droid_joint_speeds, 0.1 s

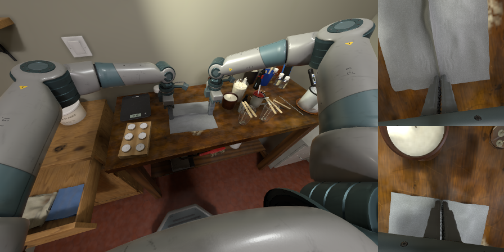R joints 107 42 -123 102 -82 67 -30, 610 -271 161, 0 0 -100, -100 10 0, 4. L joints 94 7 -104 81 95 -77 -23, 632 -46 161, 0 0 -100, -100 10 0, 3. Torso joints 709. Base. Head -14 50. Camera 130 -21 676, 62 -16 -77, -25 -97 0

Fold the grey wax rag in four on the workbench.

[0.00, -0.03, -0.01, -0.02, 0.00, 0.03, 0.01, 1.00, 0.00, 0.00, 0.00, 0.00, 0.00, 0.00, 0.00, 1.00, 0.000, 0.000, 0.000, 0.00, 0.00, 0.00]
